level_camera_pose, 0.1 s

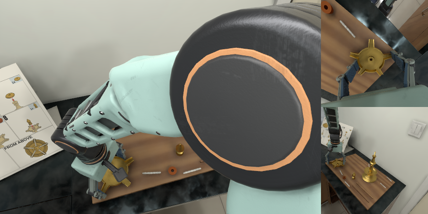R -177 628 179, -1 100 0, -38 0 -93, 108. Base. Camera 657, -4 83 55, 100 5 0
R456657295499600500462500407108 B500500500

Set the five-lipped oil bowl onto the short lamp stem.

R456652295499600500462500407095
